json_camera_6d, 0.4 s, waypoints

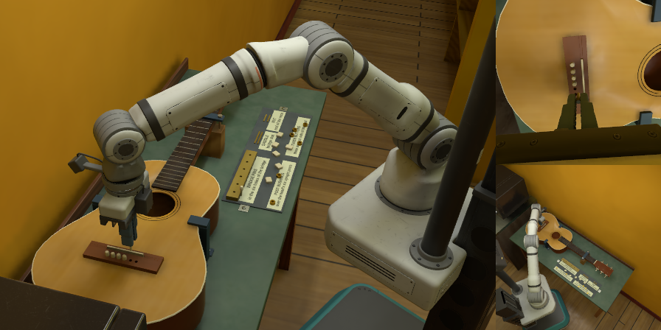R -217 131 1084, -5 79 61, 25 -58 78, 6. Base. Camera 940, 5 -79 -61
{"arm": {"position": [-0.217, 0.131, 1.084], "rotation": [-0.968, -0.188, 0.165, 0.245, -0.581, 0.776], "gripper": 0.006}, "base": [0.000, 0.000, 0.000]}

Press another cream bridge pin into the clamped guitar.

{"arm": {"position": [-0.220, 0.152, 1.093], "rotation": [-0.967, -0.190, 0.168, 0.249, -0.582, 0.774], "gripper": 0.000}, "base": [0.000, 0.000, -0.001]}
